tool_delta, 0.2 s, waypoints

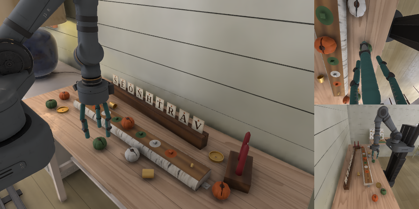R -208 488 653, -1 100 0, 14 0 -99, 70. Base. Camera 570, 1 49 87, 100 -3 0

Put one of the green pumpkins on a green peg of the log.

R500500501500500500500
